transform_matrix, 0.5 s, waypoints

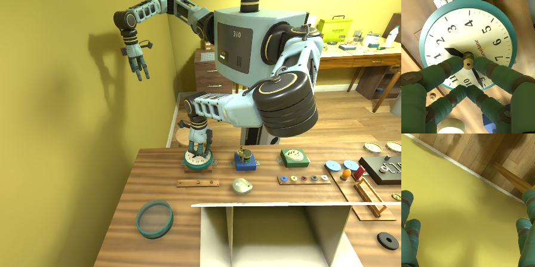R 404 -349 1117, 0 0 -100, 0 100 0, 112, tips 19 -66 131, 19 66 131, -19 66 131, -19 -66 131. L 335 112 925, 0 0 -100, -86 -50 0, 9, tips 19 12 131, 19 -12 131, -19 -8 131, -19 5 131. Base. Camera 560 572 1444, -34 -69 -64, -87 49 -6
right matrix: -1.000 -0.001 -0.002 0.404 -0.001 1.000 0.003 -0.349 0.002 0.003 -1.000 1.117; gripper: 0.112; thumb: 0.019 -0.066 0.131; index: 0.019 0.066 0.131; middle: -0.019 0.066 0.131; ring: -0.019 -0.066 0.131
left matrix: 0.503 -0.864 -0.002 0.335 -0.864 -0.503 -0.003 0.112 0.002 0.003 -1.000 0.925; gripper: 0.009; thumb: 0.019 0.012 0.131; index: 0.019 -0.012 0.131; middle: -0.019 -0.008 0.131; ring: -0.019 0.005 0.131
base: 0.000 0.000 0.000

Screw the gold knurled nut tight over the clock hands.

right matrix: -1.000 -0.001 0.000 0.404 -0.001 1.000 0.002 -0.349 0.000 0.002 -1.000 1.117
left matrix: -0.114 -0.994 -0.004 0.346 -0.994 0.114 0.000 0.115 0.000 0.004 -1.000 0.924; gripper: 0.000; thumb: 0.018 0.008 0.129; index: 0.019 -0.006 0.129; middle: -0.019 -0.001 0.128; ring: -0.019 -0.002 0.128
